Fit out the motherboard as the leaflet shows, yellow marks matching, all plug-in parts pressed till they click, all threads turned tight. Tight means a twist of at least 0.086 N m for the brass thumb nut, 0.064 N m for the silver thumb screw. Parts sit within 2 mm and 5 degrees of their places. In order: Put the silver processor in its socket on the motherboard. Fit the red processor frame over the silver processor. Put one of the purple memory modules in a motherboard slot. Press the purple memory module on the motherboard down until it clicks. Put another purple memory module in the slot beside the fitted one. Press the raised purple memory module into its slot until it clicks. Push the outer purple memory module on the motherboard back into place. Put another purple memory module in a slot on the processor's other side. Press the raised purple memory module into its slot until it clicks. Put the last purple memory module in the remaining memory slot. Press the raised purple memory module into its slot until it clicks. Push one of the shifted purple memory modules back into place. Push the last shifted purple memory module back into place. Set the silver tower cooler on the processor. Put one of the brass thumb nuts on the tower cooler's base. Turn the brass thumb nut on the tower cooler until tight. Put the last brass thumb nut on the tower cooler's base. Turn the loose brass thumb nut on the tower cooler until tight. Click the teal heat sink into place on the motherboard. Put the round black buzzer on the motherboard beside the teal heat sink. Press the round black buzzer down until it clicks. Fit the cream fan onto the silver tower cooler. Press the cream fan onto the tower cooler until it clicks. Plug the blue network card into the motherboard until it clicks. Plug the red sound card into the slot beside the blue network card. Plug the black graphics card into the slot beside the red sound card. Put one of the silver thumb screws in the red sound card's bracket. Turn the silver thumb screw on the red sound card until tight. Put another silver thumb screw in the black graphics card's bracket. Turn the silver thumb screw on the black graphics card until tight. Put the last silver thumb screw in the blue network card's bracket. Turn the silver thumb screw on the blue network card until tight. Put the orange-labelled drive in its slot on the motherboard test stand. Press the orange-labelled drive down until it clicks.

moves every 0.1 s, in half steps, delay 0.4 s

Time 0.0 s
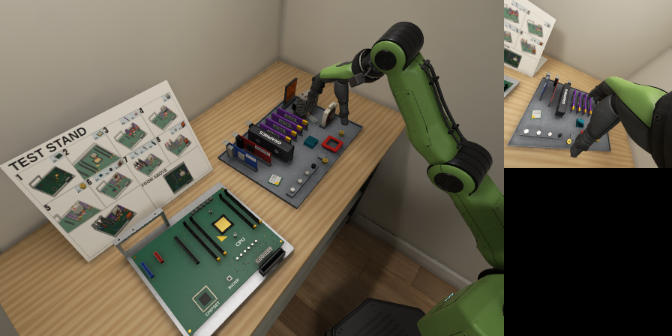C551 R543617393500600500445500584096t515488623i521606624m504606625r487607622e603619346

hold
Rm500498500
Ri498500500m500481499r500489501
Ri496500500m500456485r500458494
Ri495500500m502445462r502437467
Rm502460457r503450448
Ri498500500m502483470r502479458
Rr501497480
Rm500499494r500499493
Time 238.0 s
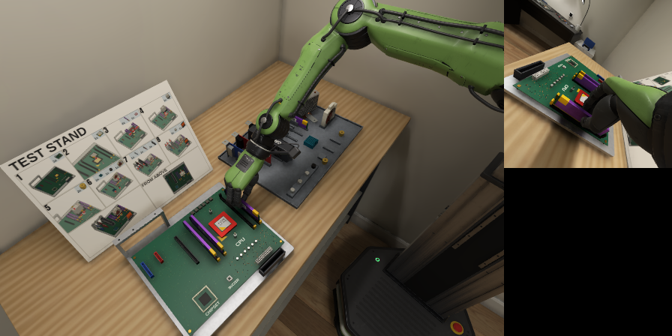C551 R489669358489599489432484428007t515536623i524558626m509558626r490543556e553575413

R525496475496494492500r500499505
R521498479496496494500m499499500r500499504
R513498489
hold
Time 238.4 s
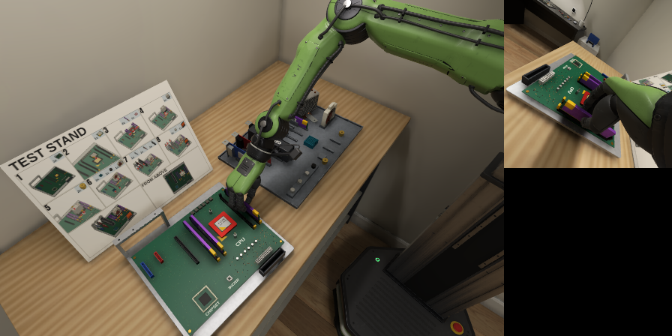C551 R493669355498600491431492428010t515535624i524560626m508560626r490542560e549570408

Rr500500501
R500500500t500501500i500497500m500497500
Rt500505500i500494500m500494500
Ri500494500m500494500
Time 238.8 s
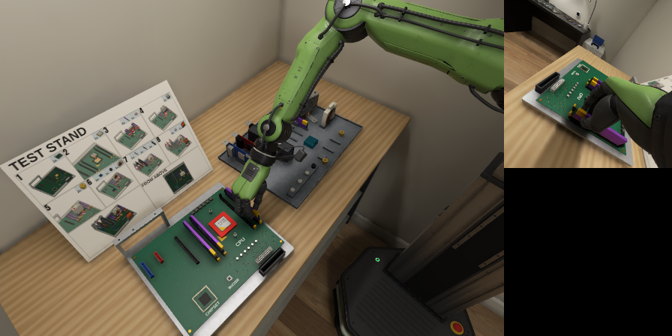C551 R497668351502599489433493426010t515534624i524560626m507560626r490540565e548569407

Rt500505500i500495499m500494499
Rt501510496i498493497m499495497r500500499
Rt503526488i496487494m498488493r500500497
Rt505538478i495480490m498482488
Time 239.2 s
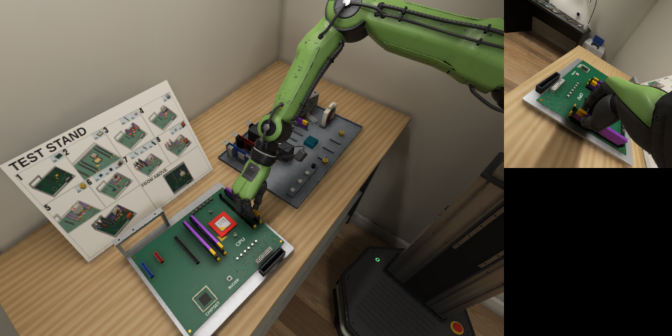C551 R497668351502599488433493426005t515536625i524557626m507556626r490540566e548569407

Rt506538478m499482488r500500497
Ri496479490m499481489r500500497
Rt506537479
Rr500500497
hold
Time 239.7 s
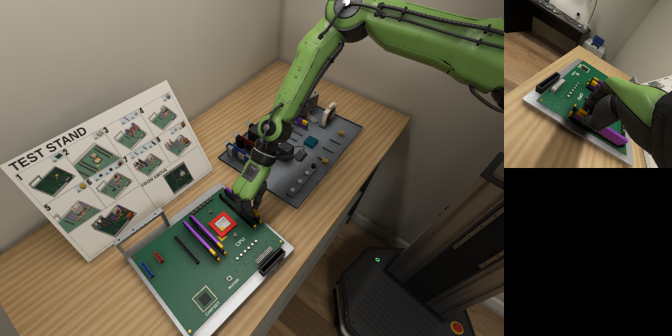C551 R497668350503599488433493426001t515539624i523555626m505554625r490540564e548569407

R500500500r500501497
R498500502
hold
Rr500501498
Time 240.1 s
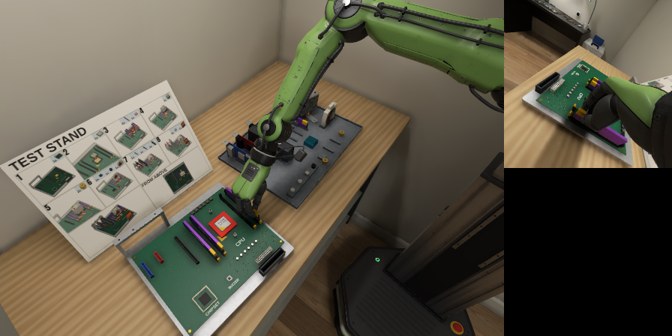C551 R497668351502599488433493426000t516539624i525555626m507554625r490540560e548569407

hold
hold
hold
R498508502e500508500
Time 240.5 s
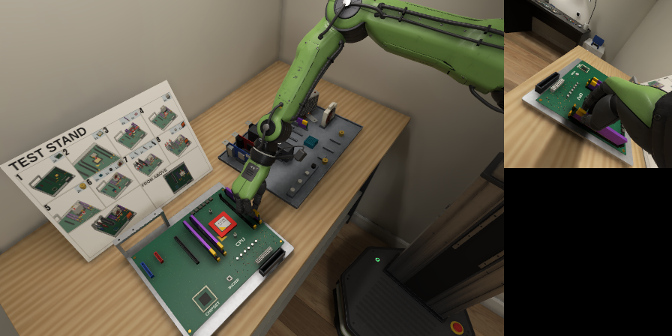C551 R497668351503599488433493426000t516539624i525555626m507554625r490541558e548569407

R498516502e500516500
R500518502e500518500
R498514504
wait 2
R500504506498498496500
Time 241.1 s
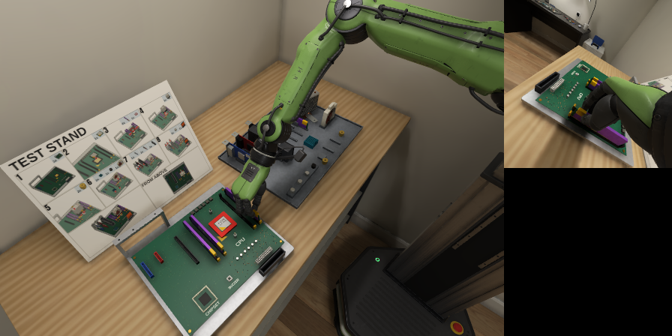C551 R497669351502599488433493426000t516539624i525555626m507554625r490542556e548570407

R500502508494494494500t502529486i495484493m498486492r500501500
Rt500510497i498494498m499495498
R500500506498498496500t500499500i500501500m499501500r500499500
Rt499498500i500502500m498502500r500499500
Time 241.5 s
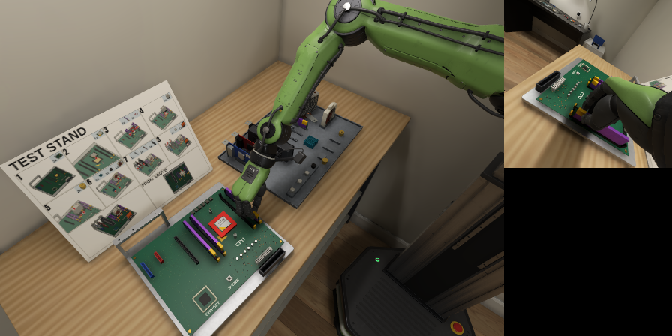C551 R497670350502599488433493426000t517539624i525555626m507554625r490542556e548571407

Rt499497500i500503500m500503500
R500498502498500498500t499497499i500503499m500503499
R500494502496498498500m500503500
R500488500494494496500t500499500i500502500r500500502
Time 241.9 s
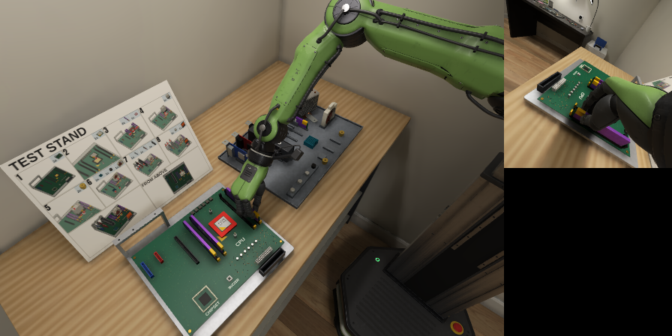C551 R497670351506599486435493424003t517538624i525557626m508555625r490543556e548572407

R498480500494492492500t499499501i499500500m499501500r500499505
R496470500491490488500r500498507
R498466500489488485500i499499500r500498506
R500476500492492490500r500500505
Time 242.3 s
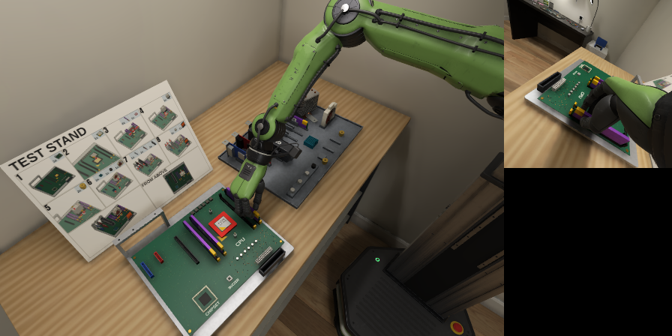C551 R497669352508599485436493424010t516535623i526560625m508559625r490542556e548572407

R500490500i499500500
hold
Rr500500501
hold
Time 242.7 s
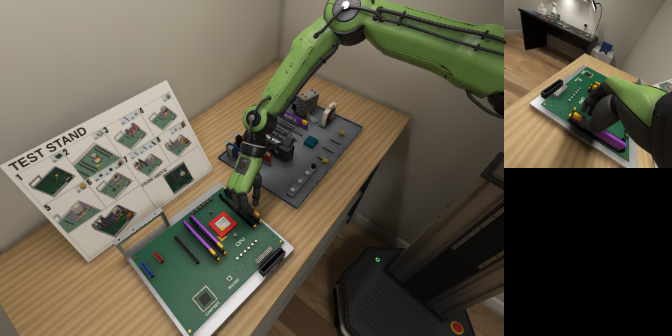C551 R496664351517596479441493420011t516534624i525560626m507560625r490540563e547570406

hold
R500496500
R500484500e500486498
R500474500e500474498
R502472498e500472500
R502484500
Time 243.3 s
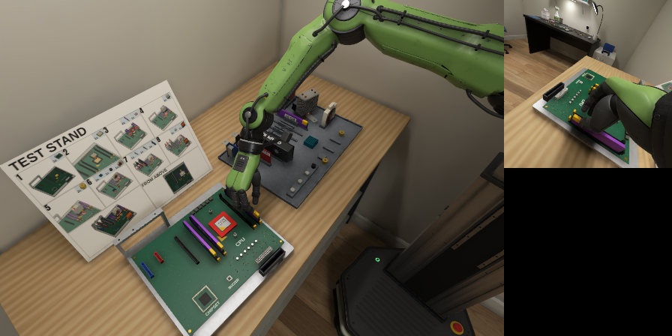C551 R496662351519596479442493419011t516533624i524560626m507560625r490540566e547569406

hold
hold
hold
hold
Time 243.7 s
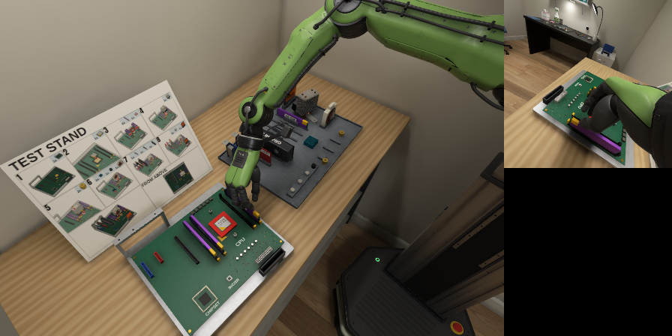C551 R496658351519596479442493419011t516533624i524560626m507560625r490540566e547565405

R498472498494492492500t499499500i500501500m500501500
R498450504489488483500
R499452526487490479500
R505470552489496479500
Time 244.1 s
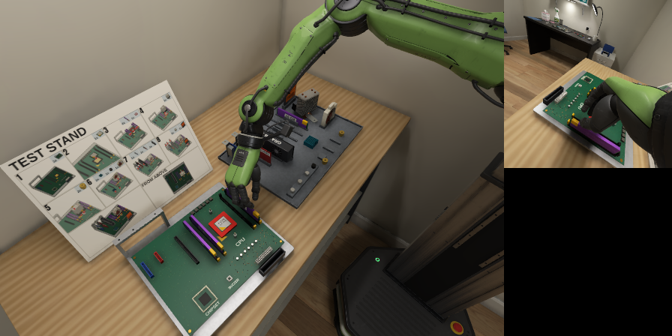C551 R496658352519596479442493419011t516533624i524560626m507560625r490540566e547565405

R510490581491500480500
R517506597493504482500
R519512603495506484500
R521508601497506488500
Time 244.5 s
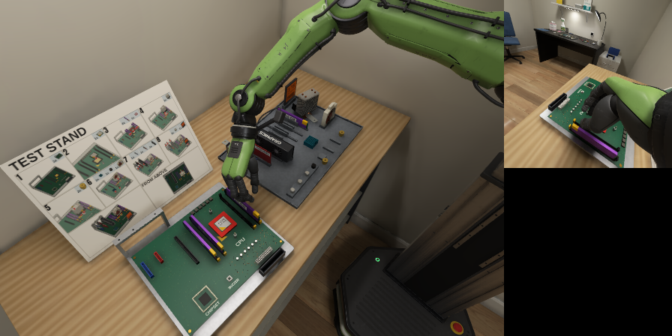C551 R496650353529592474446493416013t515533624i524561626m507561625r490540566e546563404

R525508601498506492500
R527506601498506496500
R529504602500504498500
R531502600502504500500
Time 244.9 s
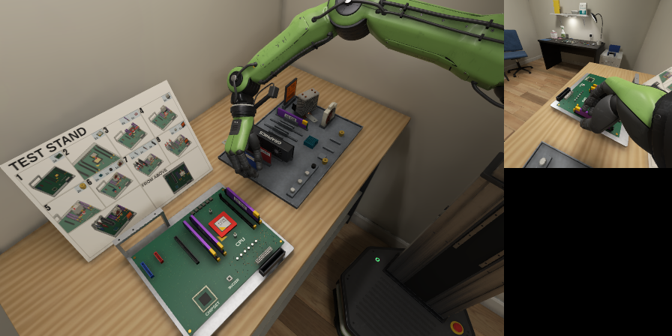C551 R499650372540586468444495418013t515532624i524561626m507561625r490540566e550569409

R533502598504502504500
R535500596506502506500
R537496596506500508500
R540496594508500510500
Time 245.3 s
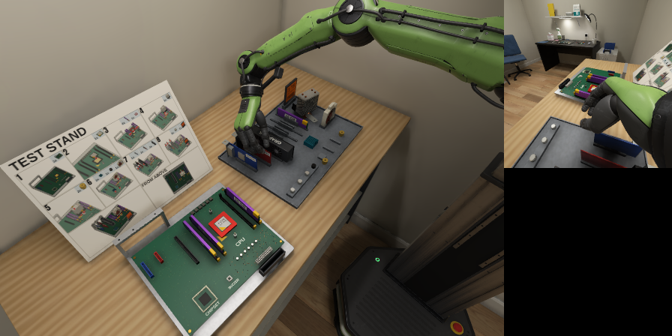C551 R505651394542584465440496420013t515532624i524561626m507561625r490540566e555575414

R541494594509500514500
R543492594511498517500
R546490592515496517500
R544490590517496517500
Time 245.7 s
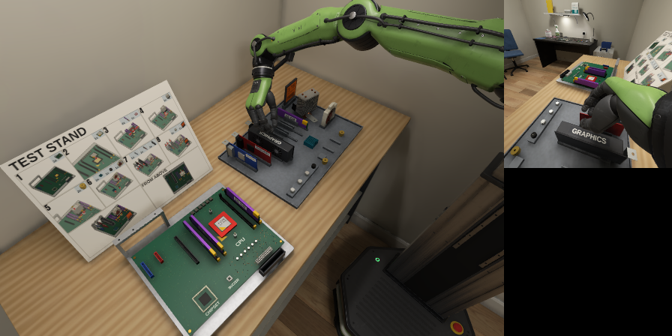C551 R512651415537586466439496421013t515532624i524561626m507561625r490540566e560580418

R540490588521496521500
R532496584523496521500
R519524563525498517500
R508558540523500513500
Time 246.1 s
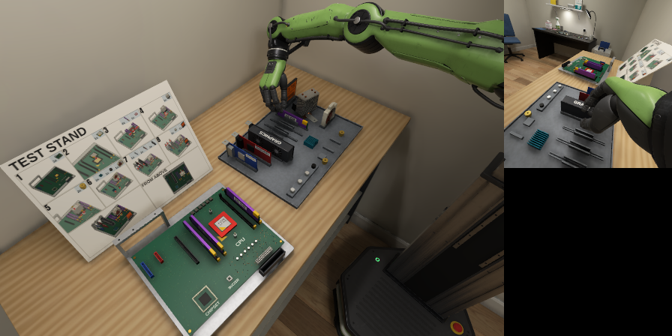C551 R521650436527593474440495420013t515532624i524561626m507561625r490540566e565584421

R501584518521502511500
R500590504518504509500
R500558498510504504500
R500520500
